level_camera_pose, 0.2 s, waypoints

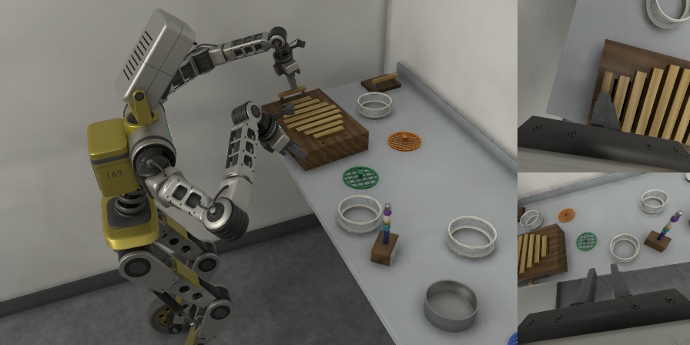R 35 924 1291, 63 74 23, 35 0 -94, 26. L 40 1043 1865, 22 97 9, 41 -1 -91, 0. Base. Camera 1174, -5 61 79, 100 8 0
R509731573563574523535500406026 L510761716522597509541499409000 B500500500

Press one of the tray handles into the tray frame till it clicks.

R509731573563575523535500406026 L510768716519598509541500409000
